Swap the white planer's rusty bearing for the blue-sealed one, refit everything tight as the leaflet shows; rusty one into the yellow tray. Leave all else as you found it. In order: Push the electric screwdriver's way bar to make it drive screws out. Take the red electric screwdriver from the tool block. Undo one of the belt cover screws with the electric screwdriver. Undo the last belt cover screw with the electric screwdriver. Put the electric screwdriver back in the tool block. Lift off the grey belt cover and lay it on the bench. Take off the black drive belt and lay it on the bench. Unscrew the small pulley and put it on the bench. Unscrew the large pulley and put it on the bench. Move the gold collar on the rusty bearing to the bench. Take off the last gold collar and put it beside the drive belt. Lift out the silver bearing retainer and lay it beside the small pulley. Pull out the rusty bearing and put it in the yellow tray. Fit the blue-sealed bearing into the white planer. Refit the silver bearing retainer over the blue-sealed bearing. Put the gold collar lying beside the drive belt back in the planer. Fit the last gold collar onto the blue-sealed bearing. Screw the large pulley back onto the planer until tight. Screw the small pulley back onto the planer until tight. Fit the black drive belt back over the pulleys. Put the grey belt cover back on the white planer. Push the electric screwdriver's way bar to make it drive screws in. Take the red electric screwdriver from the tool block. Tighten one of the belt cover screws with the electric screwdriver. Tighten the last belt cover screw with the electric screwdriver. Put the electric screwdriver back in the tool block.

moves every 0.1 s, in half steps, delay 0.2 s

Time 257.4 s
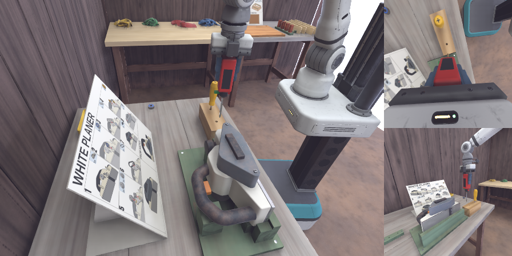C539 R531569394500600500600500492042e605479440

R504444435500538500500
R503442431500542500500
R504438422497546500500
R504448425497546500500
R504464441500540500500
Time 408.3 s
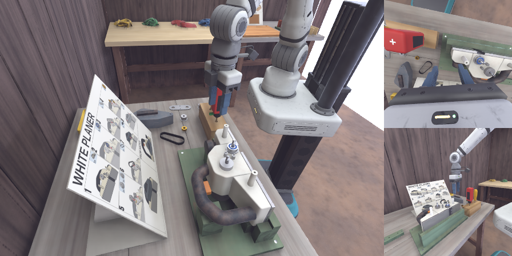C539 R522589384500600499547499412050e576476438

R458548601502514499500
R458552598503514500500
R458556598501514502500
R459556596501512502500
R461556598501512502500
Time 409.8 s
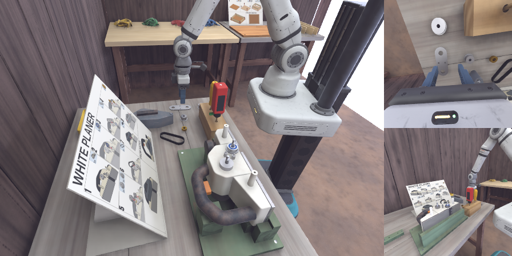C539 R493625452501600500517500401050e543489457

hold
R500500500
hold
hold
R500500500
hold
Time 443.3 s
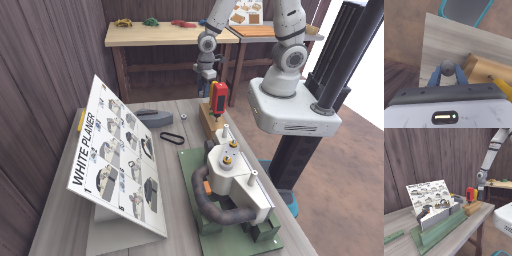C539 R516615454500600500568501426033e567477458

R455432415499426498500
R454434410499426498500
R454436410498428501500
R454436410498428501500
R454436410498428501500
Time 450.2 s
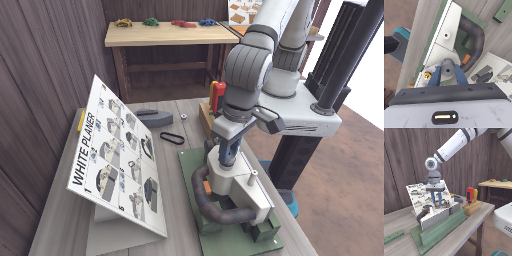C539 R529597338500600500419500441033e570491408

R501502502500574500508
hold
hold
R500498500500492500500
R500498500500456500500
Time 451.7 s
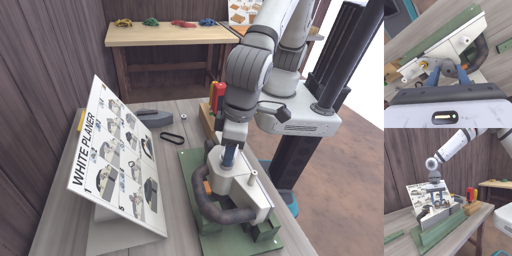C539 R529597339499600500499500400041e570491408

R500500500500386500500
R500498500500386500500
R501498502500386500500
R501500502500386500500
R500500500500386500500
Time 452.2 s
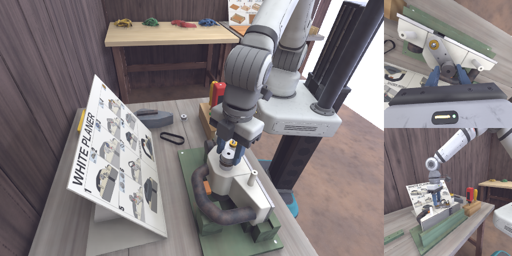C539 R529597339500600500583500444041e570491408

R500500500500386500500
R500500500500386500500
R500500500500386500500
R500500500500386500500
R500500500498386501500
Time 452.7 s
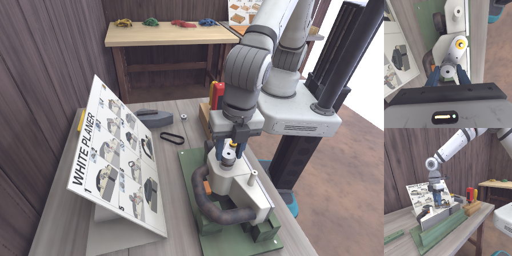C539 R529597339500600500593500537041e570491408

R500500500498386501500
R500498500500388500500
R500498500500394500500
R500498500500430500500
R500498500500470500500
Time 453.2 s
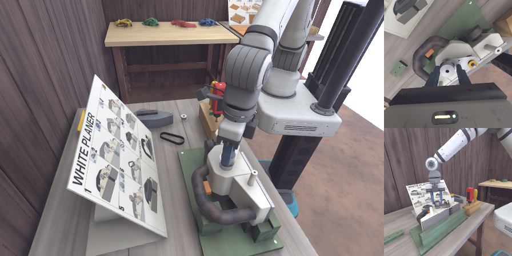C539 R529597338500600500513500599041e570492408

R500498500
hold
R501500502500500500483
hold
hold
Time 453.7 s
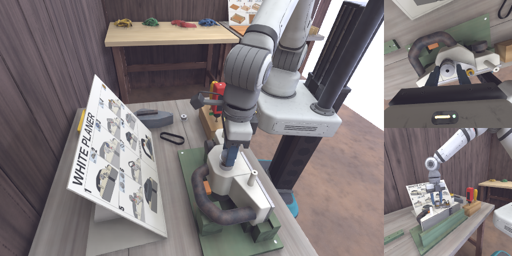C539 R529597339500600500499500600041e570491408

hold
hold
hold
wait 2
R500500503500544500500
R500500503500588500500
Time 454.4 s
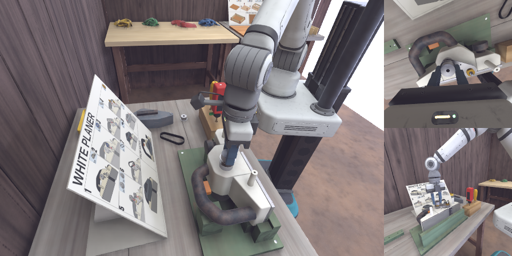C539 R529597338500600500499500600033e570491408

R500500503500614500500
R500498503500616500500
R500498503500616500500
R501498504500616500500
R501498504502614499500
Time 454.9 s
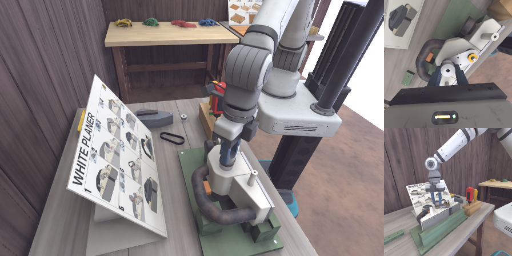C539 R529597338500600500575500566033e570491408

R501498504502614499500
R501498504502616499500
R501498504502616499500
R501498504502616499500
R501498504502616499500
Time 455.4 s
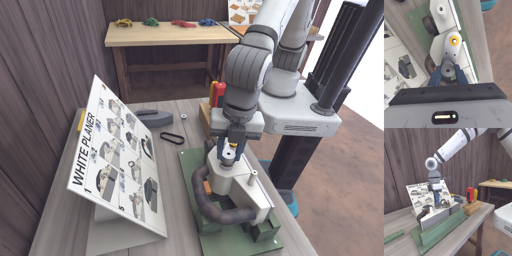C539 R529597338500600500597500474033e570491408

R501498504502616499500
R501498504502616499500
R501498504502616499500
R503498503502614499500
R503498503500614500500
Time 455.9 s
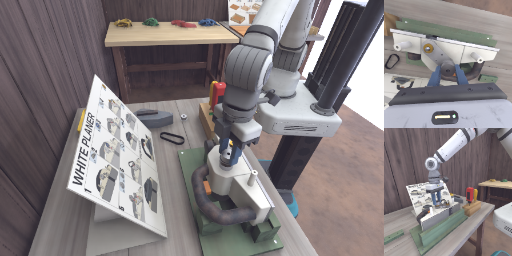C539 R529597338499600500532500405033e570491408

R503498503500616500500
R503498503499616498500
R503498503499616498500
R503498503502616499500
R503498503502616499500
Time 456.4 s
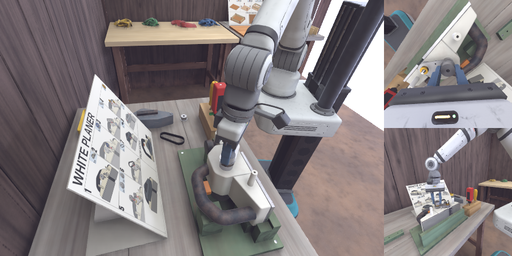C539 R529597338500600500439500421033e570491408

R501498502500616500500
R501498502500608500510
R501498502500572500508
hold
hold
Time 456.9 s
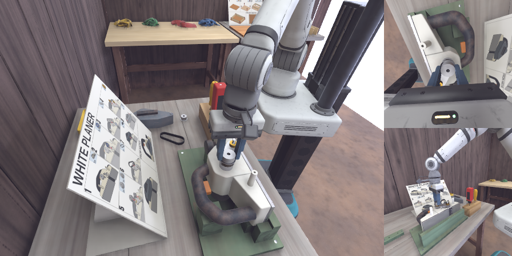C539 R529597338500600500400500499039e570491408

R500498500500494500500
R500500500500456500500
R500500500500416500500
R500500500500392500500
R500498500500386500500
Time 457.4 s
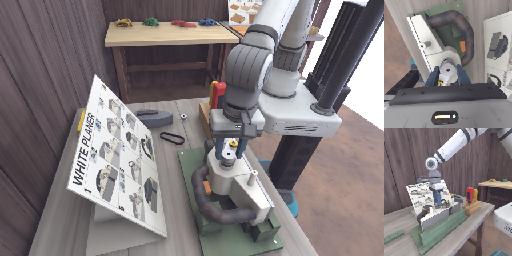C539 R529597339500600500404500472041e570491408

R500498500500386500500
R500500500500386500500
R500500500500386500500
R500500500500386500500
R500500500500386500500
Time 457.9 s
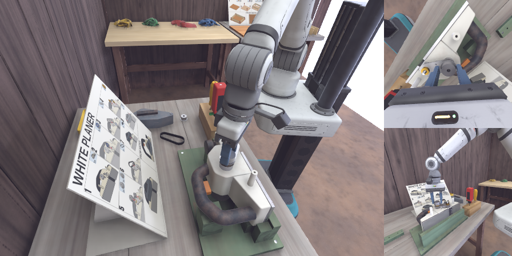C539 R529597338500600500470500405041e570491408

R500500500500386500500
R500500500500386500500
R500498500500386500500
R501498502500386500500
R500500500500386500500
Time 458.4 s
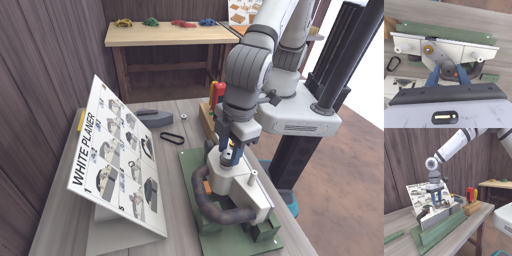C539 R529597339500600500570500429041e570491408

R500500500500386500500
R500500500500386500500
R500500500500386500500
R500500500500386500500
R500500500500388500500
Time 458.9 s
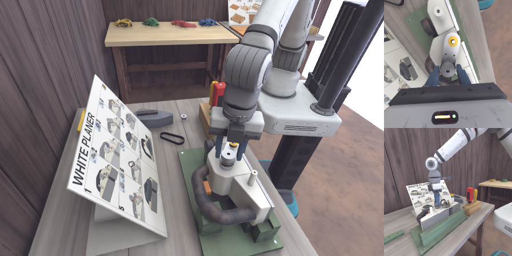C539 R529597339500600500600500509041e570491408

R500500500500388500500
R501500502498386501500
R500500500498386501500
R500498500500386500500
R500498500500394500500
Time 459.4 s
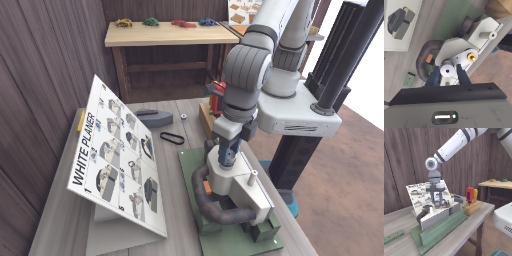C539 R529597339500600500548500588041e570491408

R500500500500430500500
R501502502500470500500
hold
hold
R500500500500500500483
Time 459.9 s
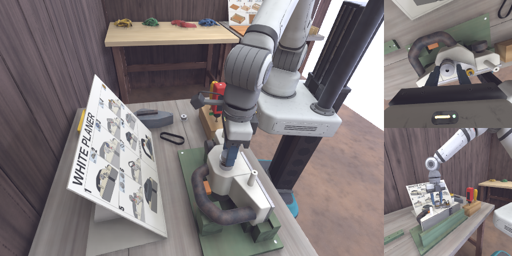C539 R529597339500600500499500600041e570491408

hold
hold
hold
hold
hold
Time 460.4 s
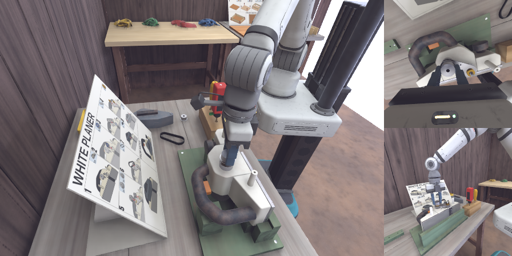C539 R529597338500600500499500600034e570492408

R500500503500544500500
R500500503500588500500
R500500503500614500500
R500498503500616500500
R500498503500616500500
R500498506500616500500
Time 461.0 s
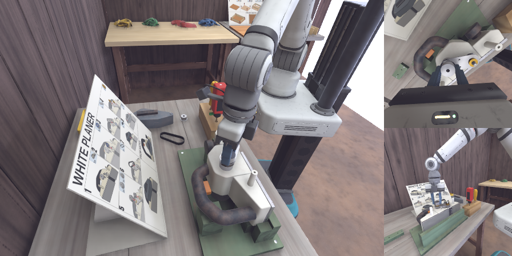C539 R529597338500600500561500579034e570491408

R501498504502616499500
R501498504502616499500
R501498504502614499500
R501498504502614499500
R501498504502616499500
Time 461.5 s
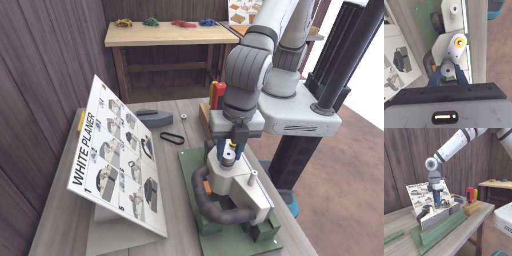C539 R529597338500600499600500493034e570491408

R501498504502616499500
R501498504502616499500
R501498504502616499500
R501498504502616499500
R503498503502616499500
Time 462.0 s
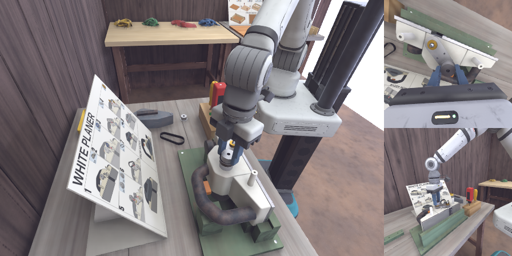C539 R529597338499600500550500413034e570492408

R503498503502616499500
R503498503500614500500
R503498503500614500500
R503498503499616498500
R503498503499616498500
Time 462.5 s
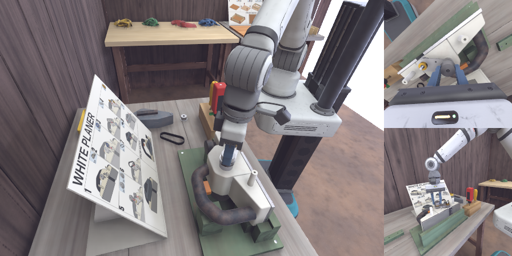C539 R529597338499600500456500410034e570492408

R503498503500616500500
R501498502502616499500
R501498502502608499510
R501498502500572500507
R501498502500530500500
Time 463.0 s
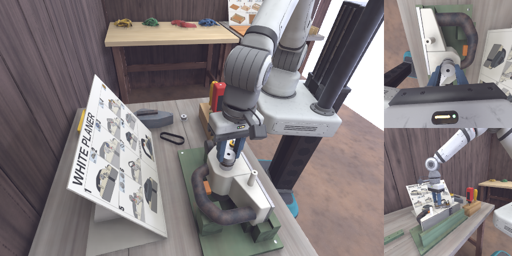C539 R529597338500600500401500486034e570492408

hold
R500500500500494500500
R500500500500456500500
R500498500500416500500
R500498500500392500500
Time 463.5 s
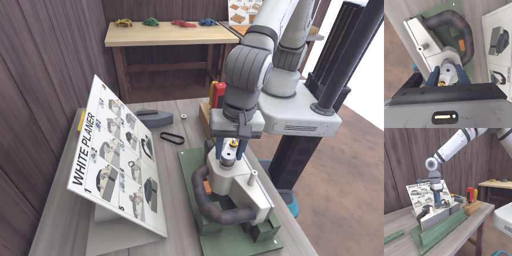C539 R529597339500600500401500489041e570491408

R500500500500386500500
R500500500500386500500
R500500500500386500500
R500500500500386500500
R500500500500386500500
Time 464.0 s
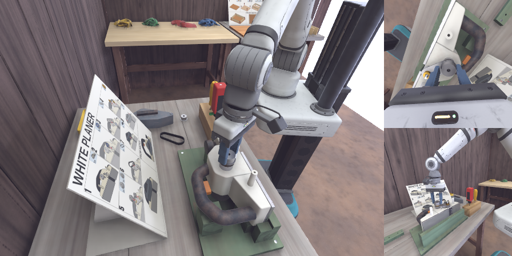C539 R529597339500600500452500413041e570491408

R500498500500386500500
R500498500500386500500
R500500500500386500500
R500500500500386500500
R500500500500386500500
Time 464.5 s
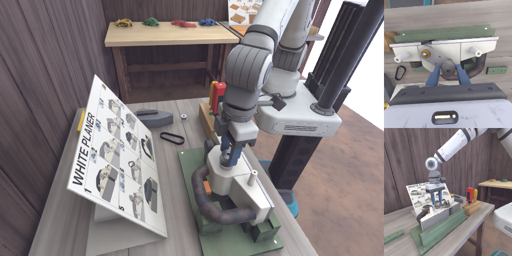C539 R529597339500600500546500411041e570491408

R500500500500386500500
R500500500500386500500
R500500500500386500500
R500498500500386500500
R501498502500386500500
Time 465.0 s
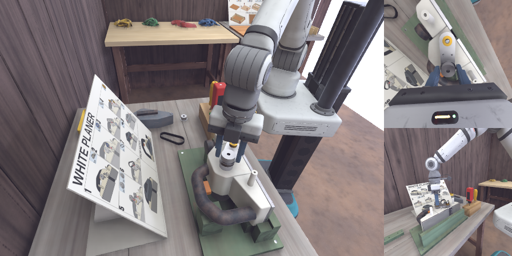C539 R529597338500600500599500489041e570491408

R501500502500386500500
R500500500500386500500
R500500500500386500500
R500500500500386500500
R501500502500388500500
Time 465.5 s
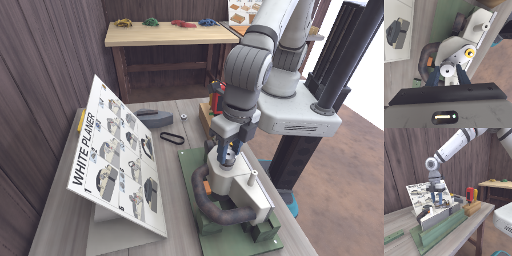C539 R529597338500600500564500577041e570492408

R500500500498394501500
R500500500498430501500
R500500500500470500500
R500500500
hold
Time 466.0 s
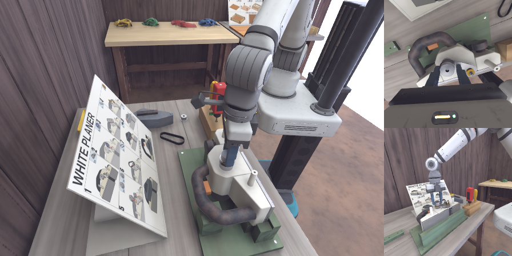C539 R529597339500600500499500600041e570491408

hold
R500500500500500500483
hold
hold
hold
hold
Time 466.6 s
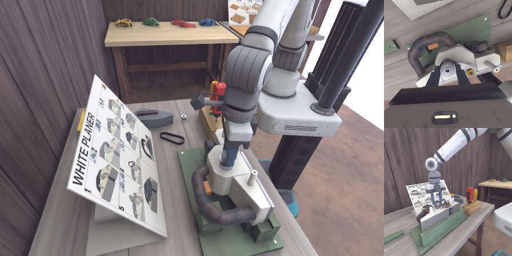C539 R529597338500600500499500600034e570492408

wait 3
R500500503500544500500
R500500503500588500500
R500500503500614500500
R500500503500614500500
R500500503500614500500
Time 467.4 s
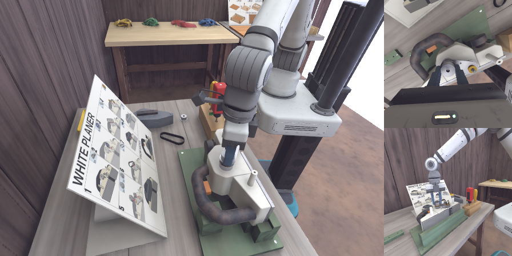C539 R529597338500600500535500594034e570492408

R501498504500616500500
R501498504500616500500
R501498504500616500500
R501498504500616500500
R501498504500616500500
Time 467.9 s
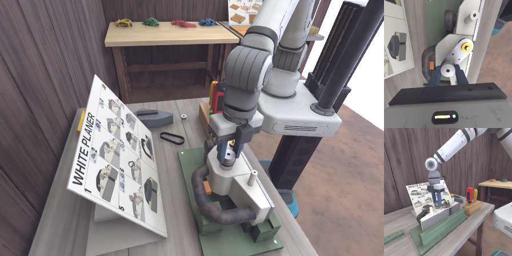C539 R529597338500600500597500523034e570492408

R501498504502614499500
R501498504502614499500
R501498504502616499500
R501498504500616500500
R501498504500616500500
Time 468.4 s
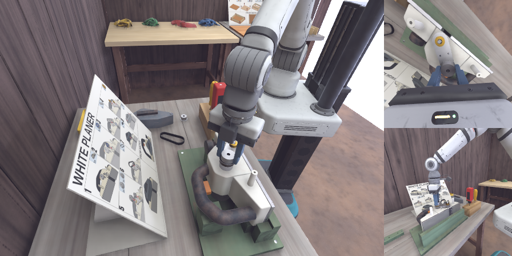C539 R529597338500600500573500432034e570492408

R503498503502616499500
R503498503502616499500
R503498503500616500500
R503498503500614500500
R503498503502614499500
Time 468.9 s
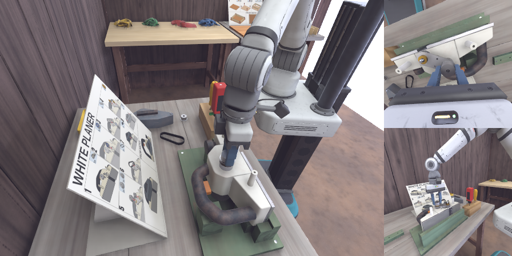C539 R529597338500600500483500401034e570492408

R503498503500616500500
R503498503500616500500
R501498502499616498500
R501498502500610500500
R501498502500574500500
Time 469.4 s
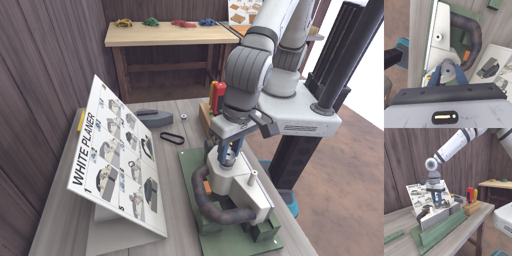C539 R529597338500600500406500467034e570492408

R501498502500532500500
hold
R501498502
hold
R501498502502504499512
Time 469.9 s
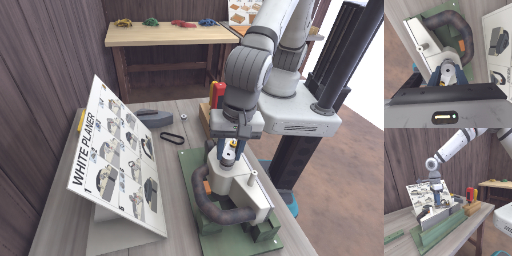C539 R529597338500600500400500498033e570491408

hold
hold
R501498502500502500500
hold
hold
hold
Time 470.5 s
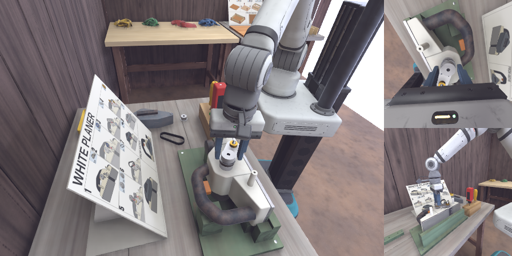C539 R529597339500600500400500499045e570491408

hold
R498478501500496500492
R497456508500486500500
R489444536500464500500
R480452565500444500500
R473468582499440498500
R472484586500446500500
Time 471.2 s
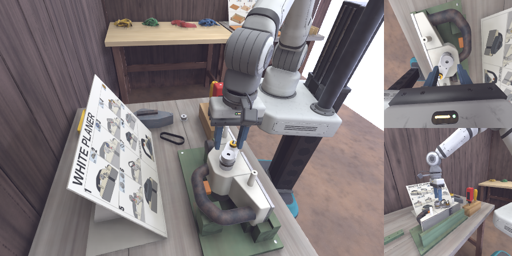C539 R527588345500600500403500477040e572487415

R473502587500450500500
R471510589501450502500
R468520597502446499500
R465528605502440499500
R463536609500436500500
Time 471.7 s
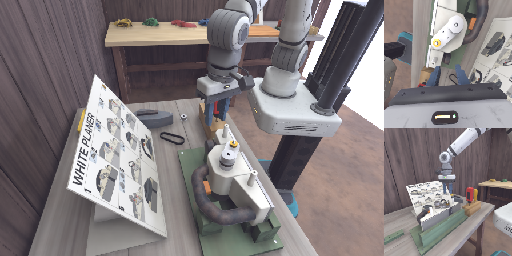C539 R519589370500600500426500433037e572481427

R464540611501436502500
R466544607501436502500
R466546607501436502500
R466548607500436500500
R466548607501436502500
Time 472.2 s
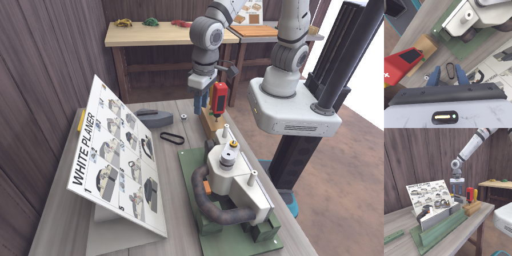C539 R511598394500600500467500405037e568479437

R465550605501436502500
R465550605501436502500
R465554603503434500500
R468558597503434500500
R474558576501442502500
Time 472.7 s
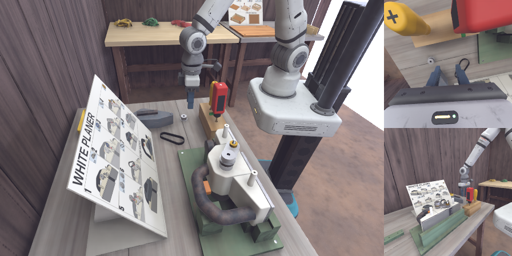C539 R502611420500600500522500402037e558482444

R481554557500452500500
R491542532500466500500
R495528515501478502500
R498514504501490502500
hold
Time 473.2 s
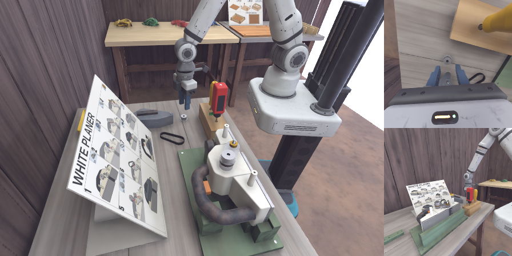C539 R498623433500600500556500417037e548487447

hold
hold
hold
R500520500
R499544498
R499560498
